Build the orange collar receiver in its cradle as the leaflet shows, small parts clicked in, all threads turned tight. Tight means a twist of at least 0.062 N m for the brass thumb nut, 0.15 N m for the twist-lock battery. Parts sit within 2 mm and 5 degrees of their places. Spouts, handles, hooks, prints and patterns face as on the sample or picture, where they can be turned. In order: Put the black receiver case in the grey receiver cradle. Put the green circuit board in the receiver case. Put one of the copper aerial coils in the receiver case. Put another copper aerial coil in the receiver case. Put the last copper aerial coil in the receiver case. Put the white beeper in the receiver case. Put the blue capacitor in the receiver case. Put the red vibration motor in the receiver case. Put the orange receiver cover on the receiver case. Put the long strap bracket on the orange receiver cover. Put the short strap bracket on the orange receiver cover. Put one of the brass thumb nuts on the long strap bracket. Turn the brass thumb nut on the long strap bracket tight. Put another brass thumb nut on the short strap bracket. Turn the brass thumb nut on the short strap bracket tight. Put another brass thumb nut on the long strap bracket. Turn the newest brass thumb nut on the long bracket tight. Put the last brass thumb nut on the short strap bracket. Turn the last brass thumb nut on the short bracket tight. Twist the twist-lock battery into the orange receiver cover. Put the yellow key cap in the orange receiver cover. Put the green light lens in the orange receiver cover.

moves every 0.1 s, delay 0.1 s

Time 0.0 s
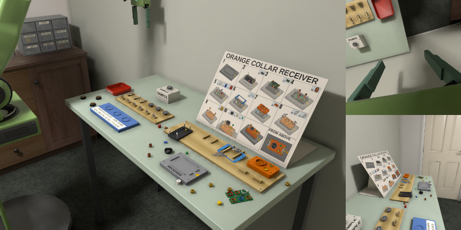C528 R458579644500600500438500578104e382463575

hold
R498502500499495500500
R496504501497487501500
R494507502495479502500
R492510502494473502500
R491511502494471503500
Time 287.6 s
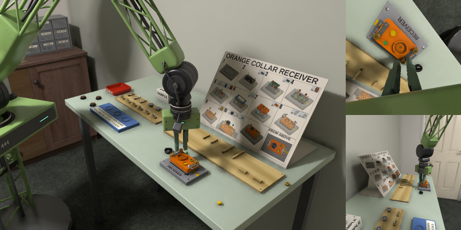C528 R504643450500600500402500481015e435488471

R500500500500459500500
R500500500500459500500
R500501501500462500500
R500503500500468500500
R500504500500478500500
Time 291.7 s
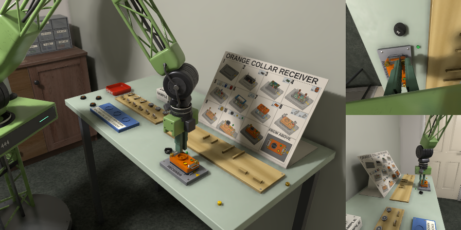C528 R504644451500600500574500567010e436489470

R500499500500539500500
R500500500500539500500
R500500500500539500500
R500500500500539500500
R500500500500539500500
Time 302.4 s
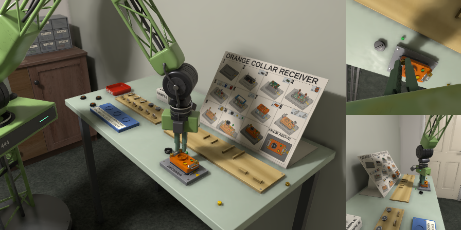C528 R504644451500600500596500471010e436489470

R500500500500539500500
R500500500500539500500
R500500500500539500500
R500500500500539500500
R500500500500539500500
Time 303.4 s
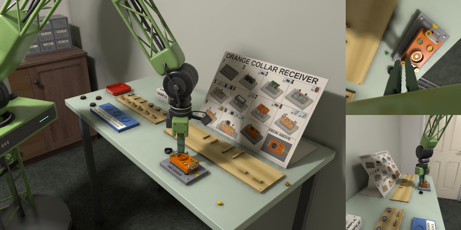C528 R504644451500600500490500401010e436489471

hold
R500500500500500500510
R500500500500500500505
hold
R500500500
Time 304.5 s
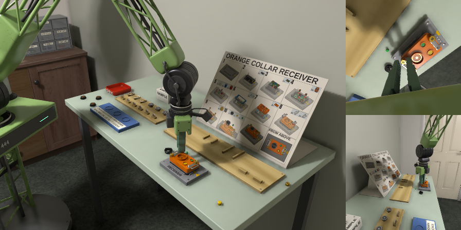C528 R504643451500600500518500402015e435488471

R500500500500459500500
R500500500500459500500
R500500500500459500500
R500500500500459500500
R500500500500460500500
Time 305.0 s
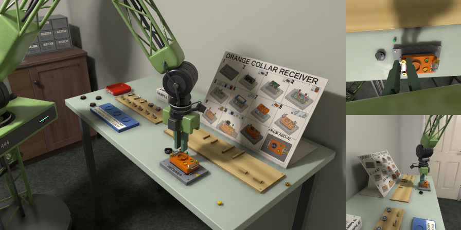C528 R504643451500600500581500441015e435488471

R500500500500460500500
R500500500500459501500
R500500500500459501500
R500500500500459500500
R500500500500459500500
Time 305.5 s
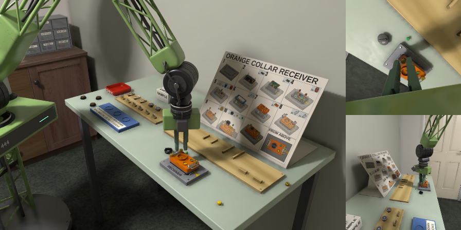C528 R504643451500600500599500514015e435489471

R500500500500459500500
R500500500500460500500
R500499500500460500500
R500500500500459500500
R500500500500459500500
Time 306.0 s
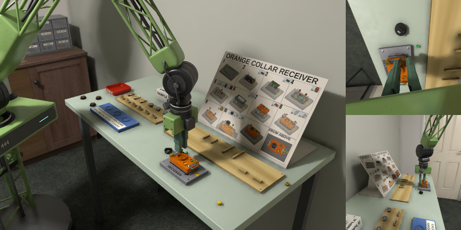C528 R504643451500600500563500578015e435488471

R500500500500459500500
R500500500500459500500
R500500500500460500500
R500500500500460501500
R500500500500459501500
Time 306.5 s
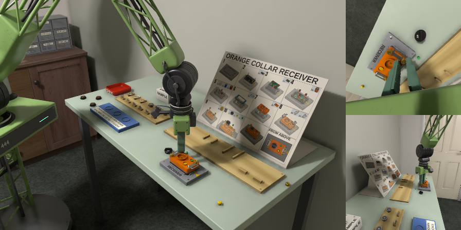C528 R504643451500600500491500600015e435488471

R500501500500459500500
R500500500500459499500
R500500500500459500500
R500500500500459500500
R500500500500460500500
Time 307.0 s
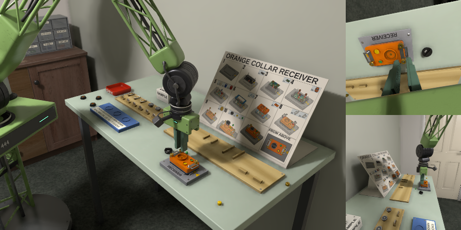C528 R504643451500600500425500566015e435488471

R500499500500460500500
R500500500500459500500
R500500500500459500500
R500500500500459500500
R500500500500459500500
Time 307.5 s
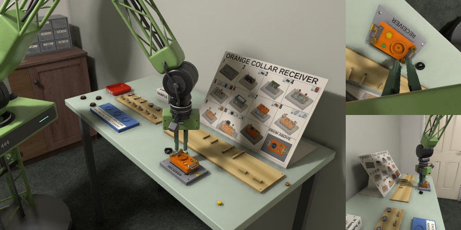C528 R504643451500600500400500495015e435488471

R500500500500460500500
R500500500500460500500
R500500500500460500500
R500503500500465500500
R500505500500472500500
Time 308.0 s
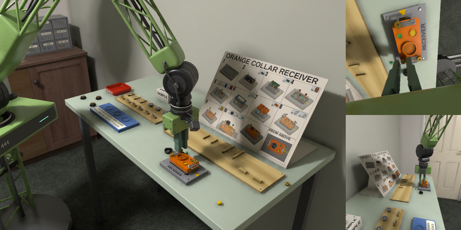C528 R504643451500600500430500428015e435488471

R500504500500484500500
hold
hold
R500500500500500500484
hold
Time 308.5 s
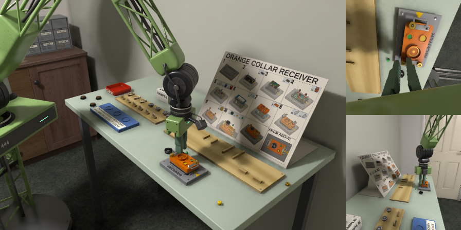C528 R504644451500600500452500412015e436489470

hold
hold
hold
hold
R500500500500517500500
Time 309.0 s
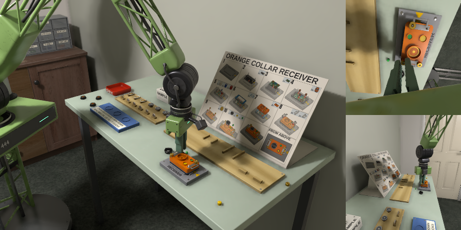C528 R504644451500600500452500412010e436489470

R500500500500533500500
R500500500500539500500
R500500500500539500500
R500500500500539500500
R500500500500539500500
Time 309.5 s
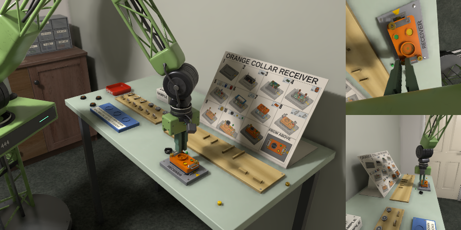C528 R504644451500600500414500449010e436489470

R500500500500540500500
R500500500500540500500
R500500500500540500500
R500500500500539500500
R500500500500539500500
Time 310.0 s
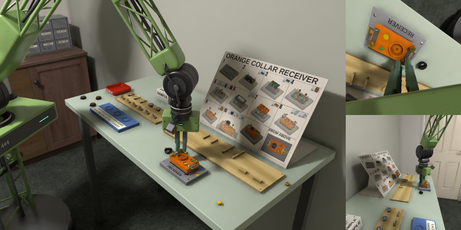C528 R504644451500600500402500520010e436489470

R500500500500540500500
R500500500500540500500
R499500500500538500500
R499500500500529500500
R500500500500520500500
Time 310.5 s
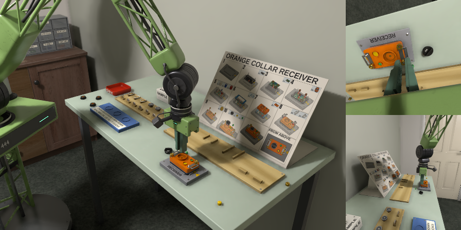C528 R504644451500600500439500580010e436489470

R500500500500515500500
R500500500500514500500
R500500500500514500500
R500500500500514500500
R500500500500514500500
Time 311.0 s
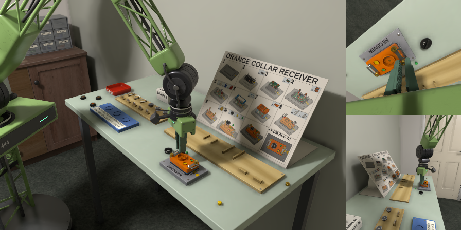C528 R504644451500600500466500594010e436489470

R500500500500514500500
R500500500500514500500
R500500500500514500500
R500500500500514500500
R500500500500515500500
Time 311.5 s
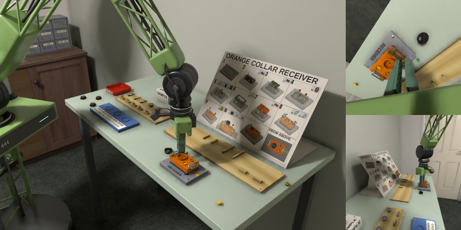C528 R504644451500600500489500599010e436489470

R500500500500525500500
R500500500500498500500
hold
hold
hold
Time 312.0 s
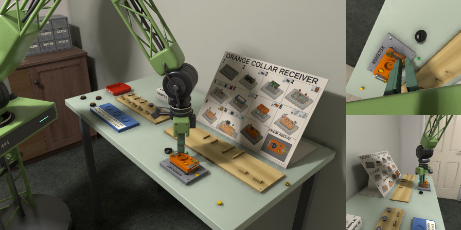C528 R503644451500600500499500600010e436489470

hold
R500500500500499500510
R500500500500499500505
hold
hold
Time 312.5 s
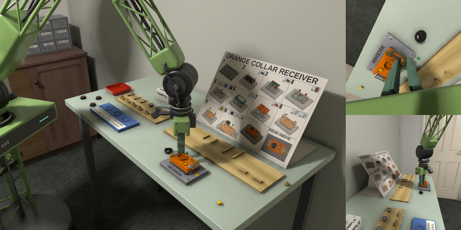C528 R504644451500600500498500600015e436489471

hold
hold
R500500500500500500485
hold
hold
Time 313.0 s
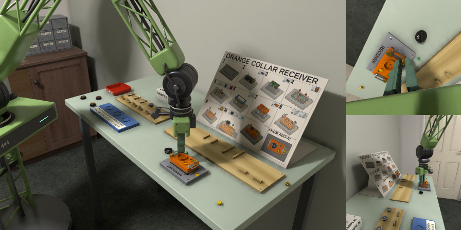C528 R504644451500600500498500600011e436489470

hold
R500500500500501500500
R500500500500509500500
R500500500500517500500
R500500500500522500500
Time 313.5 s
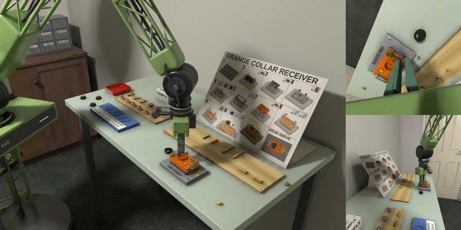C528 R504644451500600500506500600010e436489471

R500500500500522500500
R500500500500515500500
hold
hold
R500500500500501500510
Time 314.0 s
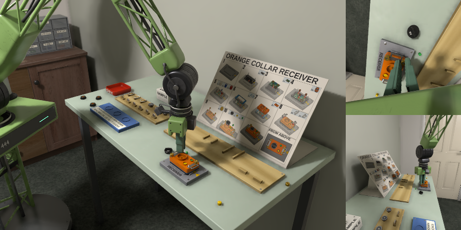C528 R504644451500600500530500595010e436489471

R500500500500501500505
hold
R500500500
R500499500500499500500
R501498500500490500500
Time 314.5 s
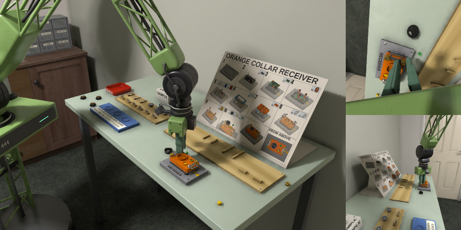C528 R504644451500600500531500595015e436489471

R501496500500480500500
R500497500500475500500
R500498500500474500500
R500500500500474500500
R500500500500474500500
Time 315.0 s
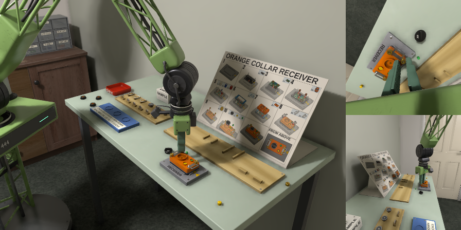C528 R504643451500600500492500600015e435488471

R500502500500474500500
R500504500500475500500
R500504500500484500500
R500501500500494500500
hold
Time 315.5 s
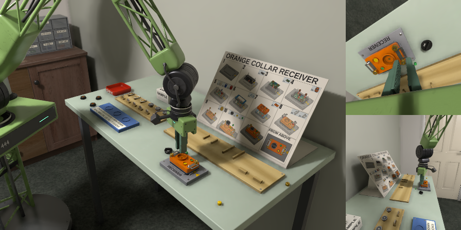C528 R504644451500600500455500589015e436489471

R500500500
R500501500500500500484
hold
R500500500
hold
hold
